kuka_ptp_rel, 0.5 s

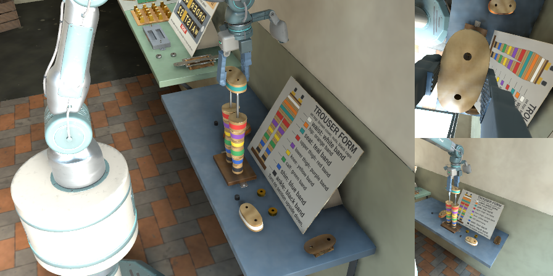R joints 7 12 97 0 66 88, 542 -60 348, 8 -1 -100, 99 -9 8, 58. Torso joints 109. Base. Camera -8 -1138 1041, 29 74 -60, 92 -39 -4

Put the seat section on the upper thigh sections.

PTP_REL {A1 0.02, A2 1.61, A3 3.76, A4 0.00, A5 -5.35, A6 -0.03}
GRIP(49.1)
